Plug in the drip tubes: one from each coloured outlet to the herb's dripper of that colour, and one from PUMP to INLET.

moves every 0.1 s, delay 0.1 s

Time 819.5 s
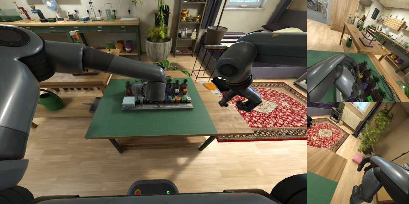C548 R583586318500600500598500482028t517516608i527577609m506544575r487540567e615517259 L486598367518554582598482490006t518469608i525438609m506456575r487460567e430528305 E499547

R500480499e500480500 L500480500e500480500
R500481500e500480501 L500481500e500480500
R500481500e500480501 L500481500e500480500
R500484500e499480502 L500485500e501482501
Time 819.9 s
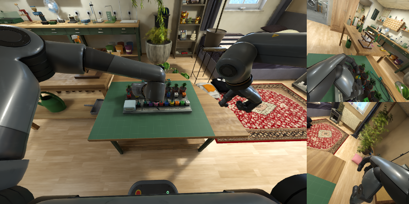C548 R584587318500600500598500482028t517516608i527577609m506544575r487540567e615517259 L486598367518554582598482490006t518469608i525438609m506456575r487460567e430529306 E499547

R499490500e499484502 L500490500e501487501
hold
R500499500
hold
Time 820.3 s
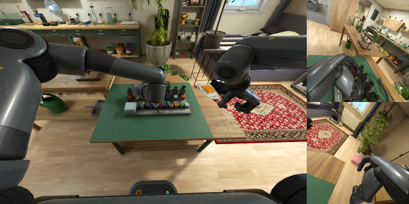C548 R583588318500600500598500482028t517516608i527577609m506544575r487540567e615517260 L486600367518554582598482490006t518469608i525438609m506456575r487460567e430529306 E499547

hold
hold
hold
B500500495
B500500487
